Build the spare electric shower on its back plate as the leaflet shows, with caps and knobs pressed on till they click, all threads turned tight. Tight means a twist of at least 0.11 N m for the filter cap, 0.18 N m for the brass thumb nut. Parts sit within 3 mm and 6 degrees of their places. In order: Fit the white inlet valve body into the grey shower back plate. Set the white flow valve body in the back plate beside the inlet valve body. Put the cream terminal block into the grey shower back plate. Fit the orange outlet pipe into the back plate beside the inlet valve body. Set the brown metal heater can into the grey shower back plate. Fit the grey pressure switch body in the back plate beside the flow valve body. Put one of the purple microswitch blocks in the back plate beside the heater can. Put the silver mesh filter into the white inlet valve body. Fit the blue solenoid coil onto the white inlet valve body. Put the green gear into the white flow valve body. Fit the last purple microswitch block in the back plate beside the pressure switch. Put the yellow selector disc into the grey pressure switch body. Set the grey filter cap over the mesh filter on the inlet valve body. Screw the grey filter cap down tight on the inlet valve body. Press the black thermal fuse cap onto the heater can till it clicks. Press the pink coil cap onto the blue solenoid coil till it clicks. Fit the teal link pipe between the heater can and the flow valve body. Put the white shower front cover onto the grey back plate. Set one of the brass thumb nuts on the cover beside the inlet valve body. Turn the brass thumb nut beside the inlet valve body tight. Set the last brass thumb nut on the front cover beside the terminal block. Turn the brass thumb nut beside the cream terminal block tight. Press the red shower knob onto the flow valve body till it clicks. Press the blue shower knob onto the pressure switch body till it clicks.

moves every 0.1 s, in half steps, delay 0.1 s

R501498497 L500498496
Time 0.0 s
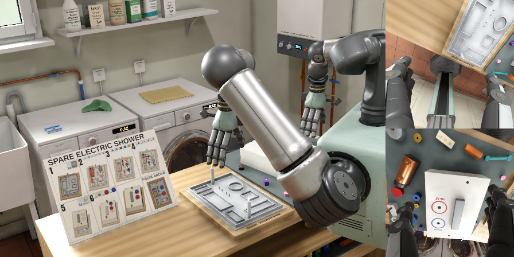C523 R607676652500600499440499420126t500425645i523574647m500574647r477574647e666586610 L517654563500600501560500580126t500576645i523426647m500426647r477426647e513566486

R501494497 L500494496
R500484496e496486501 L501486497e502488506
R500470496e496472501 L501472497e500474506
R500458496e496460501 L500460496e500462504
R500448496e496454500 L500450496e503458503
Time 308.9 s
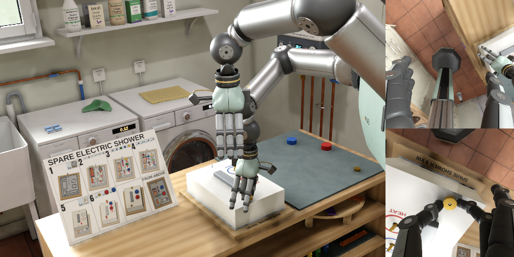C523 R533699569500600500451500413021t500480645i523578645m500519647r477585642e572600625 L515618506500600500504500600126t500576645i523426647m500426647r477426647e554530440

Rt500500499m500500499
R503498497t500496499i500502499m500504499r500501499
Rt500494500i500513493m500505500r500509494 L503498497
Rt500493500i500517490m500505500r500510493
Rt500496501i500517489r500511492
R504486499i500511492r500509493
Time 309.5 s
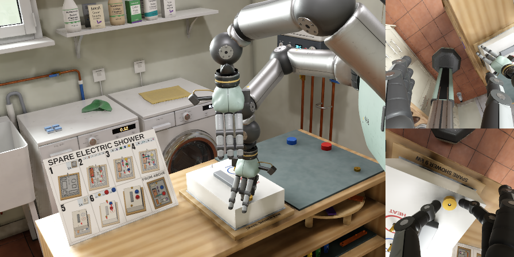C523 R533700569500600500450500413031t500475644i523588640m500524646r477591638e572600625 L515618506500600500504500600126t500576645i523426647m500426647r477426647e554530440

R504464500t500500501i500509493r500508493e501478502
R520456520i500506495r500506495e521462516
R549470552500498500500e567472541
R575488577498494501500e602494552
R588502587498494501500i500502498e624502552
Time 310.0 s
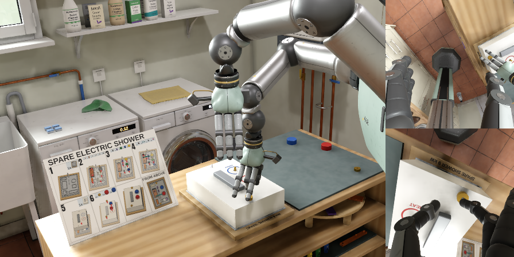C523 R538693575500600500451500413034t500473645i523601630m500525646r477602630e579594630 L515618506500600500504500600126t500576645i523426647m500426647r477426647e554530440

R592510587500494500500
R593512583500494500500
R594512580500494500500
R595512578500494500500
R599512576500494500500t500499500
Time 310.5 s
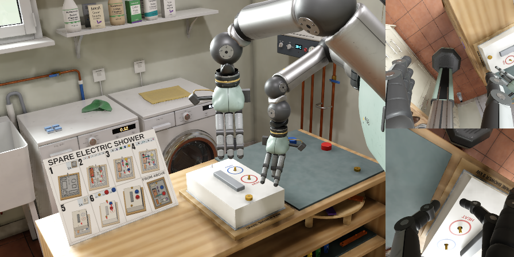C523 R564695601499600498457498410034t500474645i523601631m500525646r477602629e617596640 L515618507500600500504500600126t500576645i523426647m500426647r477426647e554531440

R601514576500494500500
R602514573500494500500
R605512570500494500500
R605512564500494500500e607484456
R607514565500494500500e597486451
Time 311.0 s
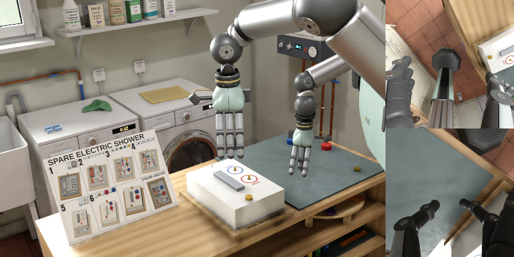C523 R591699622499600498462497408035t500473645i523601631m500525646r477602629e653593634 L515618507500600500504500600126t500576645i523426647m500426647r477426647e554531440

R605512559500494500500e584482450
R608512556500494500500e573482449
R612514554500494500500e563482451
R616514553500494500500e552480455
R614514549501492502500e542482459
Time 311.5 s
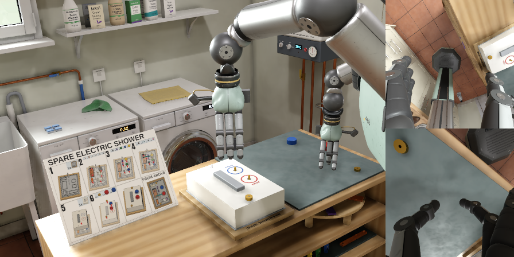C523 R621703638498600497467496406035t500473645i523601631m500525646r477602629e677588619 L515618506500600500504500600126t500576645i523426647m500426647r477426647e554531440

R615518545501494502500e521464475
R604522538500494500500e492452501
R587526532e486472509
R561532522500496500500
R534536511
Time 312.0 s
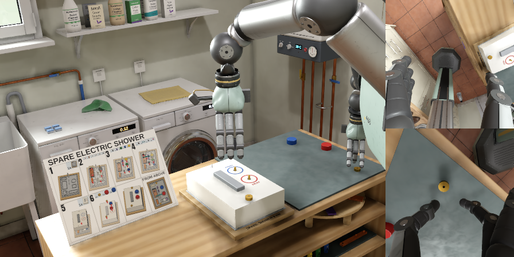C523 R648710649498600496472496404035t500473645i523601631m500525646r477602629e681580615 L515618506500600500504500600126t500576645i523426647m500426647r477426647e554530441

R513526501
R506510498
hold
hold
R501498497
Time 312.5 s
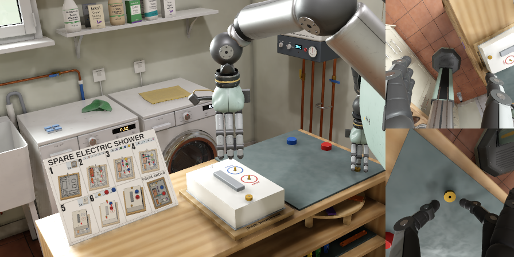C523 R650715650498600496473496404035t500473645i523601631m500525646r477602629e680583616 L515618507500600500504500600126t500576645i523426647m500426647r477426647e554530440

R501508497
R501528497
R500534496502500499500
R501528497
R503516497t500503500i500502498m500498500
